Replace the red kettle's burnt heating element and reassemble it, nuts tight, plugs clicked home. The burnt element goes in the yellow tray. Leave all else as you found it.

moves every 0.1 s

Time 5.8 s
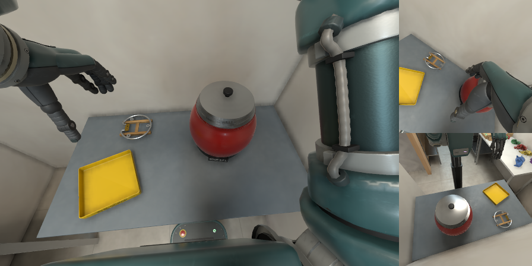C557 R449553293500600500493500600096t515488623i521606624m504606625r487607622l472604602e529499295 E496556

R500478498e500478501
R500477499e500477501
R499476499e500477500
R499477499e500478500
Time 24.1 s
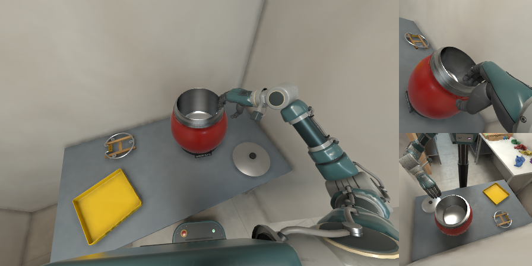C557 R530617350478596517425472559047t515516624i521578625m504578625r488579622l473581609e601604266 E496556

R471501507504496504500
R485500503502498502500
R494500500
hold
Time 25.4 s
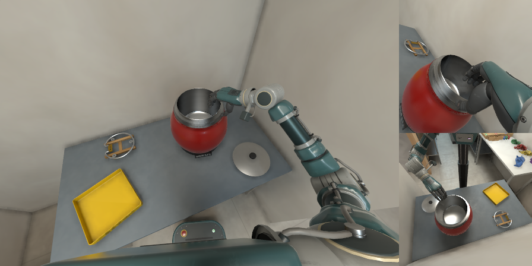C557 R520617353472594520423466555047t515516624i521578625m504578625r488579622l473581609e596607269 E496556

R500515500t500505500m500499500
R501522500t500501500m500499500r500498500
R501523499
R500521499
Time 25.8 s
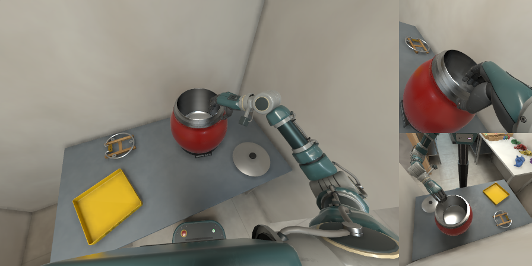C557 R520625354472594519423466555044t515518624i521576625m504577625r488577622l472579609e596609267 E496556

R499516499
R499508499
hold
hold
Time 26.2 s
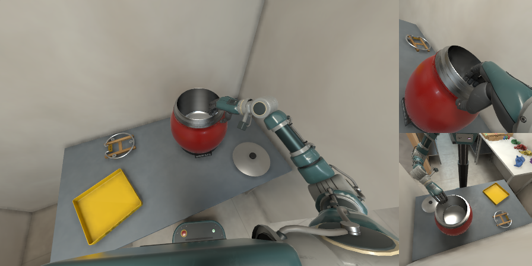C557 R520629354472594520423466555044t515517624i521576625m504577625r488577622l472579609e595610265 E496556

Rt500502500i500497500m500497500r500497500l500498500
Rt500504500i500495500m500495500r500495500l500495500
Rt500504500i500495500m500495500r500495500
Rt500504500i500495500m500495500r500495500l500495500
Rt500504500i500495500m500495500r500495500l500495500
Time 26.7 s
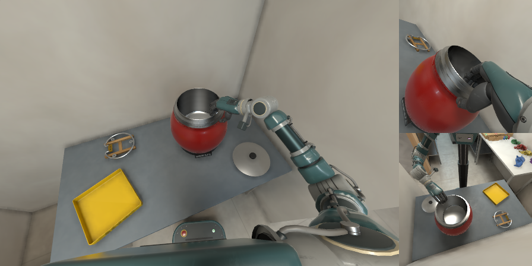C557 R520629354472594520423466555035t515521624i521570625m504571625r488571622l472574609e595610265 E496556

Ri500495500m500495500r500495500l500495500
Rt500504500i500495500m500495500r500495500l500495500
Rt500504500i500495500m500495500r500495500l500495500
Rt500504500i500495500m500495500r500494500l500499500
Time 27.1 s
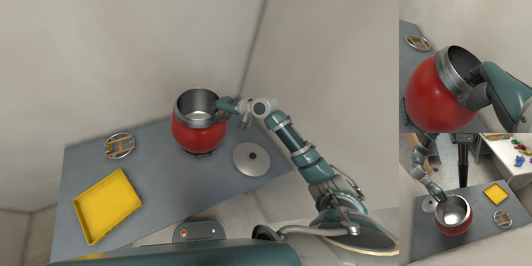C557 R520629354472594520423466555024t515526624i521564625m504564625r488565622l472568609e596610265 E496556

Rt500504500i500495500m500495500r500494500l500501500
Rt500504500i500495500m500495500r500494500
Rt499504500i500499500m500495500r500499500
Rt499504500m500495500r500500499
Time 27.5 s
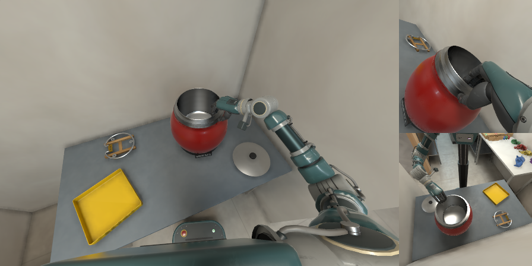C557 R520629354472594520423466554014t515530624i521560626m504558625r487560622l472569609e596610265 E496556

Rt500499500m500495500
Rt500503499i500496499m500499499r500498499l500499500
Rt501510497i500492498m501497498
Rt502517495i499489497m501496497
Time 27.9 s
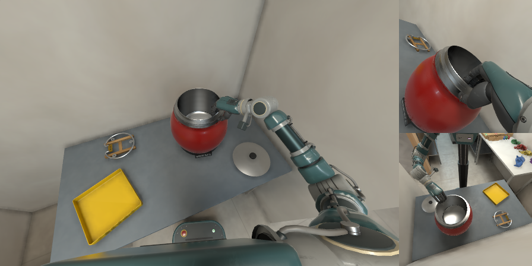C557 R521629354472594519423466555008t515534623i521558625m504557625r487560621l472568609e596610265 E496556

Rt502517494i499489496m500495497r500498499l500498500
R500498499i499489496m500494497r500497499
R499494499
R499489499i500489496l500498500
R499485499
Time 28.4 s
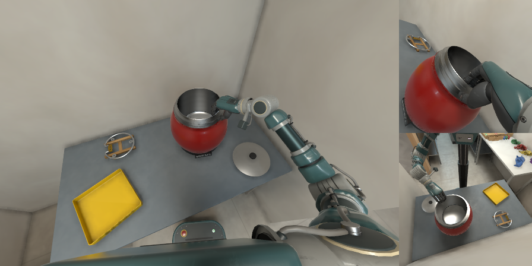C557 R520628353472594519423466554007t515535623i521557625m504556625r487559621l472566609e596610265 E496556

R500484498
R500487498501500500500
hold
hold
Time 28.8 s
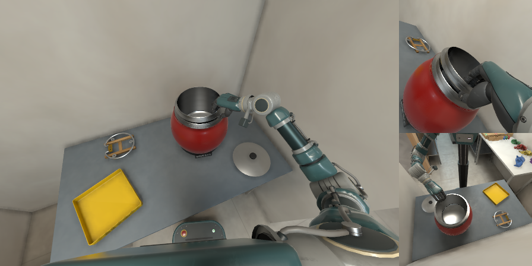C557 R521625353472594519423466554007t516535623i521558625m504556625r487559621l472566610e596609266 E496556

hold
R500490498503500502500t501520492i499486494m500494497r501497499l500498499
R500484497506500503500t504534483i499478490m501490495r501495498l501497499
R500478497509500504500t506541476i498473487m501487494r501493498
R500475496510500505500t506541475i500473486
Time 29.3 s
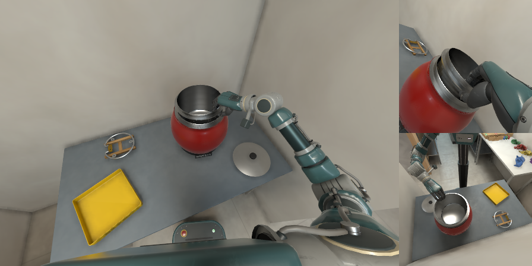C557 R520621353469592525424460551004t516537623i518557625m504556625r488558621l473565609e597609264 E496556

R500473497511500506500i501472486m501486493r501493497l500498500
R500471497510500506500t504539476l499498500
R500467497508500504500m500488494e502499500
R500463498505500502500
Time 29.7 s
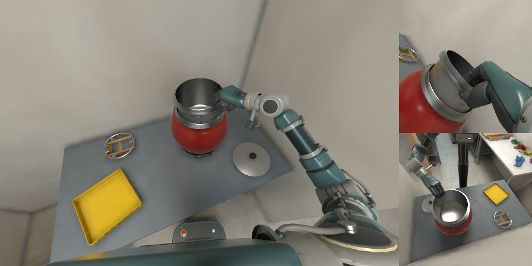C557 R520611353463586536427449546002t517538622i521555624m505553624r488557621l473565609e599609262 E496556

R500464498i499475487m499490495l500497500
R500469498
R500479498
Rm502491495r500495498l500496499
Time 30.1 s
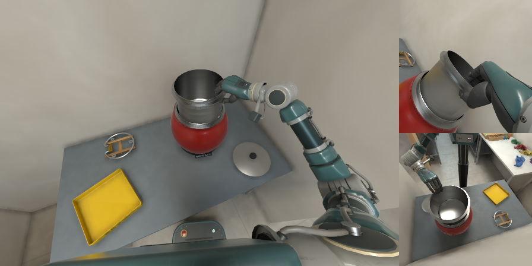C557 R520601353462585537427448545001t516538622i520555624m503552624r488556621l473564609e600606265 E496556

hold
hold
R497490499503500501500
R494483501504500502500
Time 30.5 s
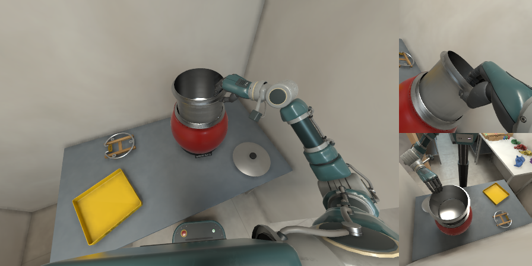C557 R520600353462584538427447544000t517538622i520555624m505552624r488556621l473563609e599606265 E496556

R494471501504500502500
R497461500
R499453499502501501500
R503450500
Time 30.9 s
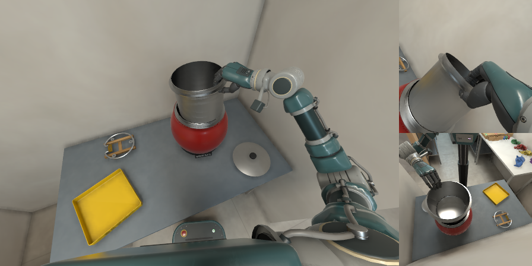C557 R519588354461583540428445543001t516538622i520556624m505552624r488557621l473563609e599603271 E496556

R512459509502503502500
R523470519502506502500t503538477r501492497
R533485527502508501500
R538491530502508501500
